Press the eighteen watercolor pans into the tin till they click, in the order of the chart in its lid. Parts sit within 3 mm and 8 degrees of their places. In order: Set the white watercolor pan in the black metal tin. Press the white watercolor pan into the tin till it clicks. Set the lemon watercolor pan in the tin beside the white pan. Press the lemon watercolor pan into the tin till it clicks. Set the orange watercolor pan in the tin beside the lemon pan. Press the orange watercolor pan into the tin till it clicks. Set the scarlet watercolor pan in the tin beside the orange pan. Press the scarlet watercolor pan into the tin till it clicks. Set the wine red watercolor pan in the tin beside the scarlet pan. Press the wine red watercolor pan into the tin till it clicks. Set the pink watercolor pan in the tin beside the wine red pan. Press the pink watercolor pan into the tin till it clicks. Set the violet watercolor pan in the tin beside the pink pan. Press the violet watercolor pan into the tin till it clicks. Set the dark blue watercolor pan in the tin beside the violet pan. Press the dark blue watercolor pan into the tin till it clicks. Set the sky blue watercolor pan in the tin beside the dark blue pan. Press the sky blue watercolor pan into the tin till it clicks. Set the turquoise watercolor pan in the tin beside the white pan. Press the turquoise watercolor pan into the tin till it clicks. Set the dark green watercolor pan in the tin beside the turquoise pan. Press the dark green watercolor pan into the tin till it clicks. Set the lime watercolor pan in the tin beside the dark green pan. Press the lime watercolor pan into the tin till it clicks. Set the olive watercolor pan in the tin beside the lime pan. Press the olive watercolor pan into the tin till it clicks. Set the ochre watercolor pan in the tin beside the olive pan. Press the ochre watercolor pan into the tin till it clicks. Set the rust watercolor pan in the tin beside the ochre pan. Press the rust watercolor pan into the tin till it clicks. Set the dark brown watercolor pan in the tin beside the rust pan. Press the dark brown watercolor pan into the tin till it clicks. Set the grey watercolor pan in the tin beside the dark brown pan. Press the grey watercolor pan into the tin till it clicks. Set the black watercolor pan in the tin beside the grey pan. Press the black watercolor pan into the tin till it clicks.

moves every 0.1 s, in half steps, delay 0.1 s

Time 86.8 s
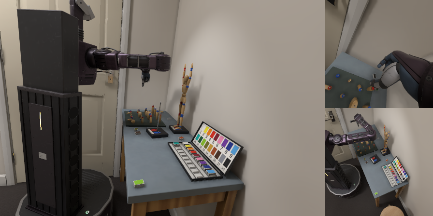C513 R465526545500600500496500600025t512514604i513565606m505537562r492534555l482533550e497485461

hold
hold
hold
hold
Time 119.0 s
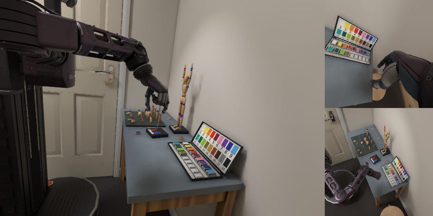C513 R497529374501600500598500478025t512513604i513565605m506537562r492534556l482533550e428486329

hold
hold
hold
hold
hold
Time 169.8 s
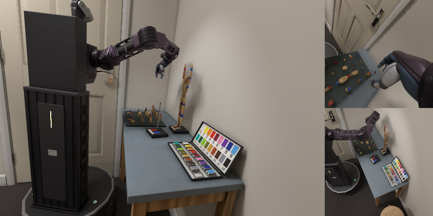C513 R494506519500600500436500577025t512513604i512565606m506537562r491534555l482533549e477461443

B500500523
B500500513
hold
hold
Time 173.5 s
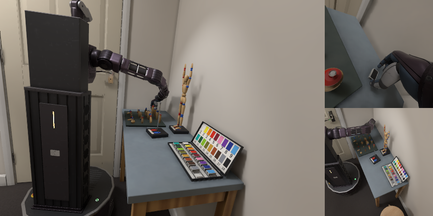C513 R489579575500600501431500573025t512513604i512565606m506537562r491534555l482533549e488506503

hold
R498498500
hold
R498504500t500505500i500492499l501499501
R498514502
R498520502
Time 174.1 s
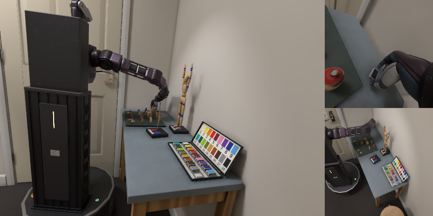C513 R489580574500600501432500573022t512515604i512562606m506537562r491534555l482533550e488506503

R498514502t500504500i500495500
R498506500t500499500i500496500
Rt501501500i501499500
R498492500t500506499i501495499m500500499r500500499l500500499
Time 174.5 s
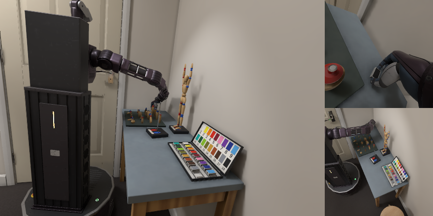C513 R489582575500600501431499573018t512517604i512557605m506537562r492534555l482533550e487508504

R498476500t501512498i502491498m500500497r500500497l500500498
R499460494t501512497i502490497l501500498
R499454480500504500500t501513498i501488497m500500497l501500498
R501444464500508500500m500500497r500500498l501500498
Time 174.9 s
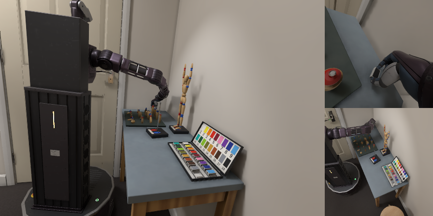C513 R489577574500600500432500573016t513519604i513557605m506537560r492534553l483533548e488506503

R505428449500510500500t501512498i501488497r500500498
R505416439500512500500m500500497r500500498l500500498
R502416433500512500500
R500418431500512500500m500500498r500500498l500500498
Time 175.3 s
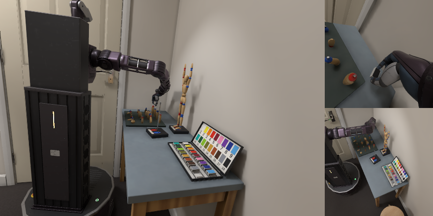C513 R491563564501600501437500578015t513519605i513557605m506537556r492533551l483533546e492494491

R498420430500512502500m500500498r500500498
R498420428498514502500
R498420428498514502500m500500498r500501498l500501499
R497422426498514500500
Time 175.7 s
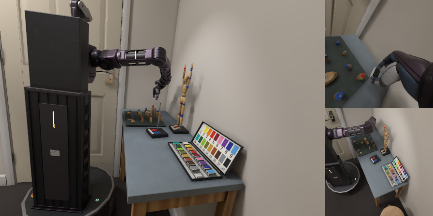C513 R491547550500600501445500583015t513519605i513557605m506537554r492533549l482533545e491477476

R497422424500514500500
R497422424500514500500
R497422426500512502500m500501499r500501499l500501499e455470416
R499422425500512502500e455488414
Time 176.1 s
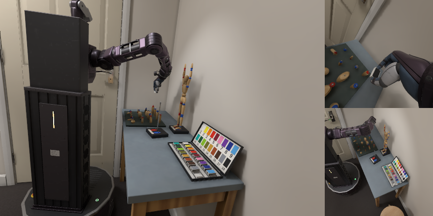C513 R491531534501600501453500589015t513519605i513557605m506537553r492534548l482534544e483463459

R499422425498514500500e455506412
R499434436498512500500e463520427
R497452454498508500500e474526447
R501474476e488520473
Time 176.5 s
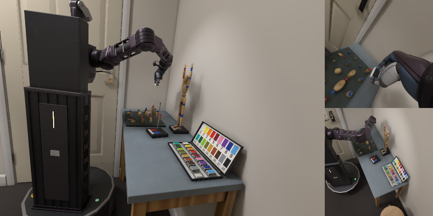C513 R491517520500600501461499592016t513519605i513557605m506538552r492535547l482535543e474463442

R501490492498502500500e497508490
R498498502
hold
hold
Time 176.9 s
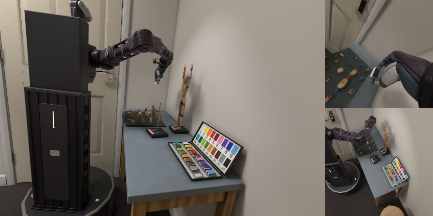C513 R491515518500600500463500593016t513519605i513557605m506538552r492535547l482535543e473465438

hold
hold
hold
R499500504
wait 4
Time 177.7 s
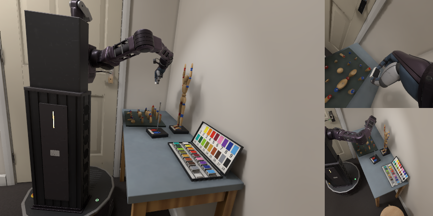C513 R492515518500600500462500593016t513519605i513557605m506538552r492535547l482535543e473465439

B500500496
B499499489
B498498481
B498498473
B498497465
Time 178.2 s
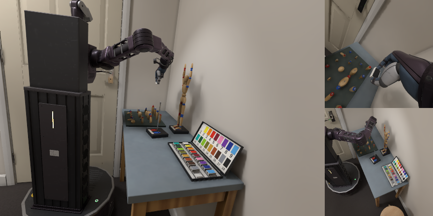C513 R493515515500600500465500594016t513519605i513557605m506538552r492535547l482535543e473465436

B497497458
B496496451
B496496443
B495495437
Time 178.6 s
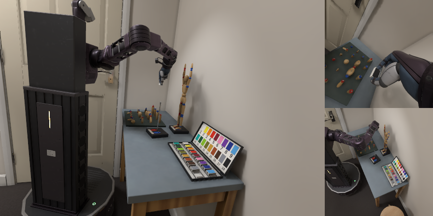C513 R500515499500600500476500597016t513519605i513557605m506538552r492535547l482535543e470465423

B495494432
B494494428
B494494423
B494494419
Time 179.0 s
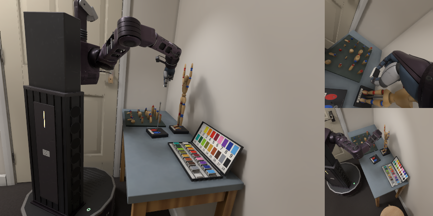C513 R506515472500600500496500600016t513519605i513557605m506538552r492535547l482535543e462465403

B494494418
B493494415
B493493416
B493493416
